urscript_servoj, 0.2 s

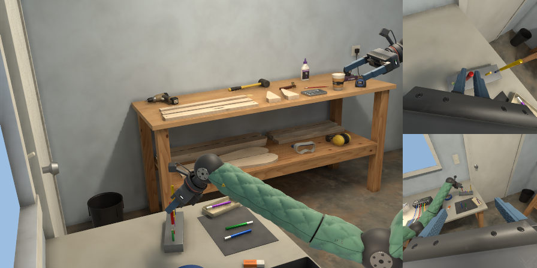R joints 34 35 -19 146 -133 78 19, 616 -120 481, 70 62 -35, 68 -73 6, 110. L joints 35 11 4 78 6 -71 3, 1033 420 128, 67 10 -74, 16 -99 0, 18. Torso joints 782. Camera 296 1292 767, 54 -78 -33, -83 -55 -6
servoj([0.5942, 0.6184, -0.3342, 2.5460, -2.3136, 1.3611, 0.3267]) # right
rq_move(0) # right
servoj([0.6194, 0.1964, 0.0643, 1.3528, 0.1128, -1.2314, 0.0489]) # left
rq_move(214) # left
set_torso([0.782])

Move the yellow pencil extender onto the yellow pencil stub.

servoj([0.5937, 0.6186, -0.3340, 2.5447, -2.3132, 1.3600, 0.3257]) # right
servoj([0.6201, 0.1962, 0.0641, 1.3505, 0.1125, -1.2306, 0.0488]) # left
rq_move(200) # left
